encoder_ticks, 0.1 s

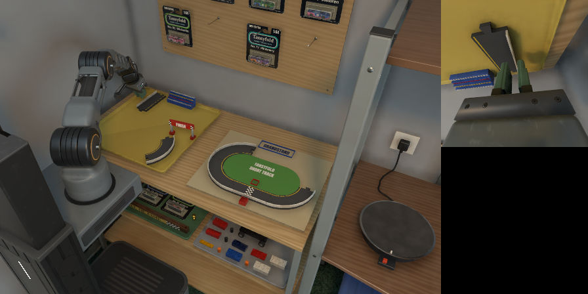R joints -28 64 60 -18 38 -137, 655 282 65, 38 -1 -93, 3 100 0, 15. Torso joints 512. Base. Camera -428 -750 975, 66 37 -65, 49 -87 0
1724,2781,2730,1843,2477,487,15,512,0,0,2048

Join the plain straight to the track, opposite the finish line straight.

1725,2796,2722,1841,2470,490,15,512,0,0,2048
